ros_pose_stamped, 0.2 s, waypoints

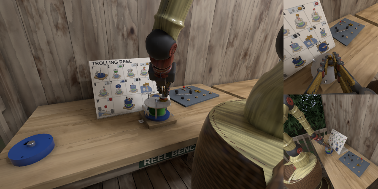R 422 8 146, 45 -51 -73, -76 -65 -2, 14. Camera 9 408 361, 77 -52 -38, -56 -83 -1
pose: {position: {x: 0.4216, y: 0.0078, z: 0.1462}, orientation: {x: 0.844, y: -0.392, z: 0.335, w: 0.146}}
gripper: {position: 0.0144}

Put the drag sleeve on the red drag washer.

pose: {position: {x: 0.4206, y: 0.0069, z: 0.1440}, orientation: {x: 0.843, y: -0.396, z: 0.331, w: 0.147}}
gripper: {position: 0.0246}
